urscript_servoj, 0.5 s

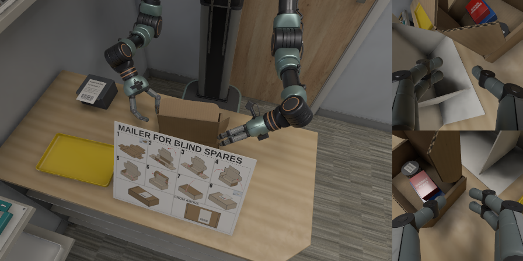R joints 19 6 93 40 -80 48, 619 -142 110, 47 55 -69, 74 -67 -4, 34, tips 0 -26 145, 12 25 146, -12 25 147. L joints 51 9 48 54 -92 -47, 688 148 157, 15 -73 -66, -64 44 -63, 44, tips 0 31 145, 12 -30 147, -12 -30 147. Torso joints 741. Base. Camera 1144 133 905, -52 -10 -84, -22 98 1
servoj([0.3381, 0.1018, 1.6301, 0.6961, -1.4022, 0.8357]) # right
rq_move(186) # right
set_thumb([0.000, -0.026, 0.145]) # right
set_index([0.012, 0.025, 0.146]) # right
set_middle([-0.012, 0.025, 0.147]) # right
servoj([0.8867, 0.1495, 0.8395, 0.9380, -1.5994, -0.8120]) # left
rq_move(167) # left
set_thumb([0.000, 0.031, 0.145]) # left
set_index([0.012, -0.030, 0.147]) # left
set_middle([-0.012, -0.030, 0.147]) # left
set_torso([0.741])
set_base([0.000, 0.000, 0.0000])

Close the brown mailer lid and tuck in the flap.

servoj([0.4275, 0.1714, 1.4826, 0.8817, -1.4013, 0.3932]) # right
rq_move(181) # right
set_thumb([0.000, -0.028, 0.145]) # right
set_index([0.012, 0.026, 0.146]) # right
set_middle([-0.012, 0.026, 0.147]) # right
rq_move(166) # left
set_base([0.000, 0.000, -0.0005])
